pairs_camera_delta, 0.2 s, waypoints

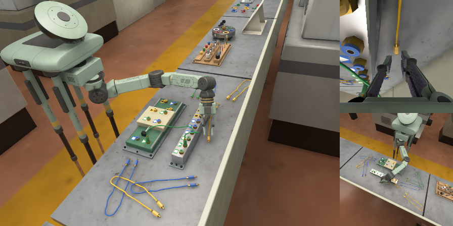R 198 95 1186, 6 99 16, 98 -3 -19, 24. Base. Camera 893, -9 -77 -63

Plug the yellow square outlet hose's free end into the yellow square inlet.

position x=+4 y=+16 z=+13 rotation rx=+0.3 ry=+0.2 rz=-0.2 | base forward=+0 left=+1 turn_left=+0.0
